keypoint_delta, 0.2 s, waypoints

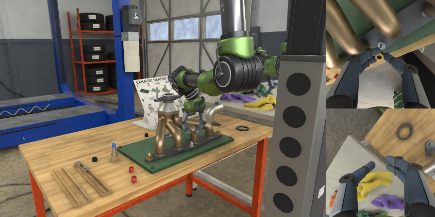R 546 271 1314, 0 100 1, -100 0 3, 23, tips 0 -21 145, 12 19 146, -12 20 147. L 119 355 974, -8 100 -2, 100 8 6, 8, tips 0 14 145, 12 -8 147, -12 -15 147. Base. Camera 453, 0 25 97, 100 1 0

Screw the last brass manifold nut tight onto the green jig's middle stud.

R500500500t500500499i500500500m500500500 L498521502498499501514502502t500485494i500510496m500515494 B500500500
